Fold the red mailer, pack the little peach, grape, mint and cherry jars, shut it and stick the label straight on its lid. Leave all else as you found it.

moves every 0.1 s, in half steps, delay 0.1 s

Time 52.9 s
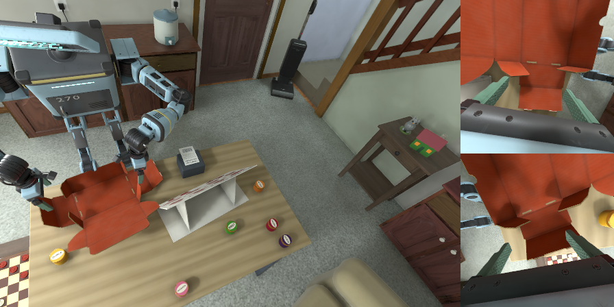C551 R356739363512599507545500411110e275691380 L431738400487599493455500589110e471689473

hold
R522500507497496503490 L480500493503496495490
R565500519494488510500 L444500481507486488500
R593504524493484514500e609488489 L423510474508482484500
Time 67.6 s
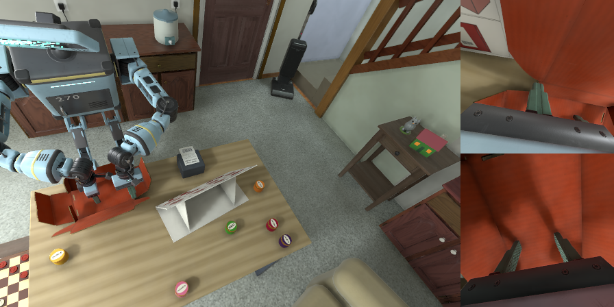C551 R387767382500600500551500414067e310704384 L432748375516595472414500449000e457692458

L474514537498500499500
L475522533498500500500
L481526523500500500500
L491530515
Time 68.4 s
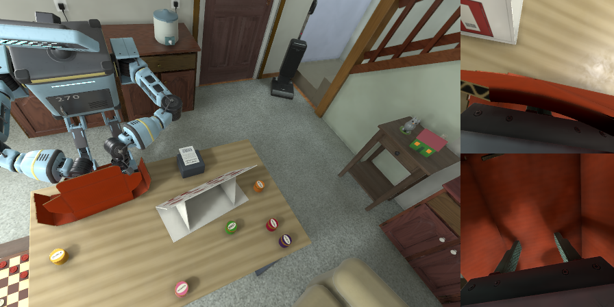C551 R387767382500600500551500414067e310704384 L426748383519592467414499449000e462693462

R498524500
R498488500
R498446500e493466489
R494410500498500499500
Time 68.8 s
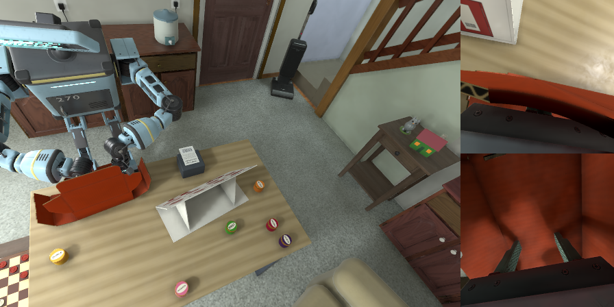C551 R387765382500600501552501414068e310703384 L426749383519593467414499449000e462693462

R481406505495500497500
R452436516493500496500
R427460522490500494500
R414476526488500493500
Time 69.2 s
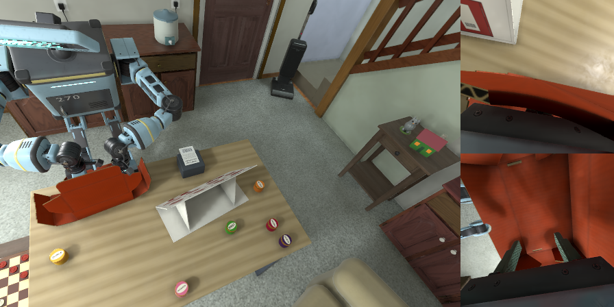C551 R379748384503600496551495414068e303694381 L426749383519593467414499449000e462692462

R413484522486500493500
R421506507486500493500e412494503
R439524486488500493500
R477518467495500497500
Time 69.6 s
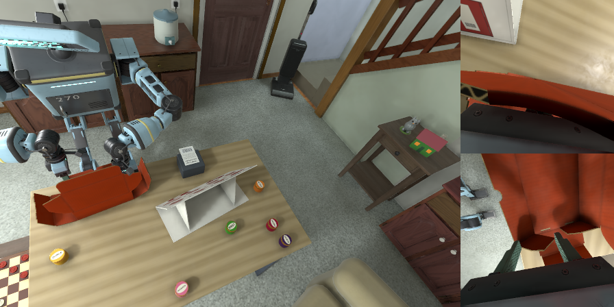C551 R361746387509598485551482416068e282693380 L426749383519593467414499449000e462692462

R514504455505500503500
R529500451508500506500
R529506451508500506500
R529518451512500507500
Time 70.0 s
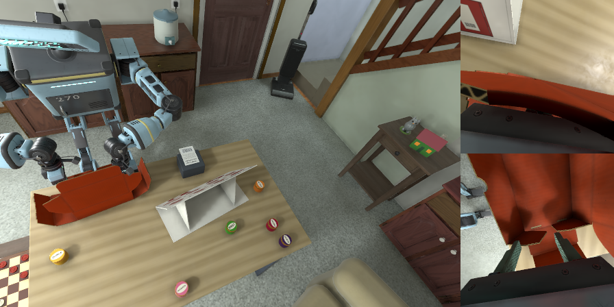C551 R364747377507599488551486415068e283693379 L426749383519593467414499449000e462692462

R530526453516500508500
R523534467516500508500
R514536482512500507500
R507532494
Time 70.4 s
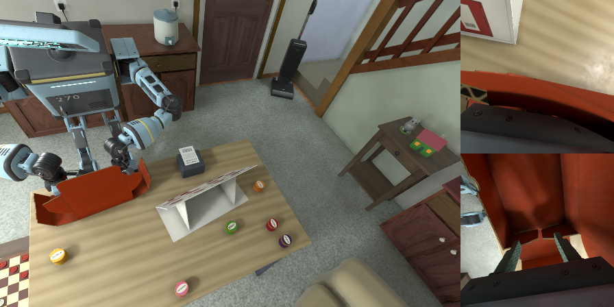C551 R369750370501600499552498414067e290694379 L426749383519593467414499449000e462692462

R502526500
hold
hold
R500518500492502494506
R500512500485504491500
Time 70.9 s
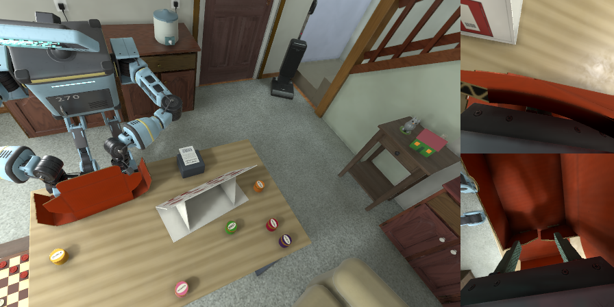C551 R369750369500600500552500414067e293694380 L426749383519592467414499449000e462693462

R498514500488510493500
R496518501493516498500
R496522501502514501500
R499526502509506504500
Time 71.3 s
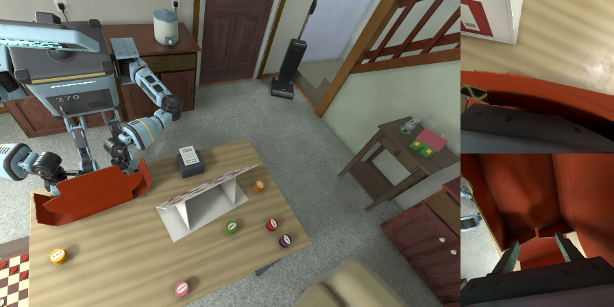C551 R368749368503600493545493411072e290694379 L426749383519593467414499449000e462693462

R501528504509502504500
R501530504507502502500
R499528504504502501500
hold
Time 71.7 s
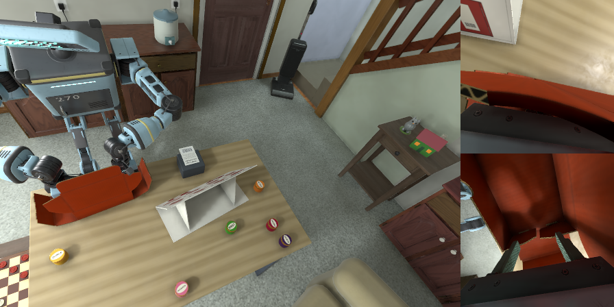C551 R369750368500600500544500410073e292695380 L426749383519592467414499449000e462693462

hold
R499528504498502500492
hold
L499516504
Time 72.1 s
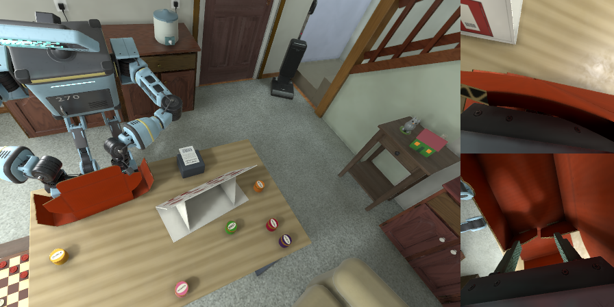C551 R368750369500600500544500410064e292695380 L426749383519592467414499449000e462693462

L499502504
R500528500 L499482502
L500454498
L502422500e506456499
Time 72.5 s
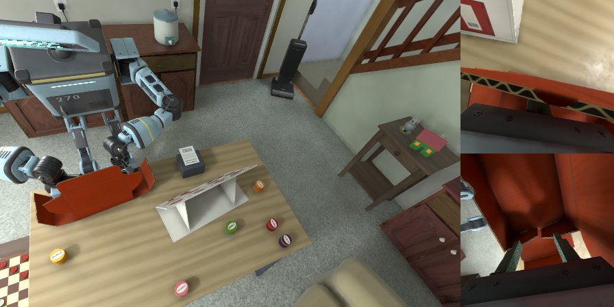C551 R368750369500600501544501410065e292695380 L426744384518593469414500449000e462690462

Re498504500 L511410510503500503500e512448505
L529438542510500508500
L548478577516500515500
L560504592517500518500
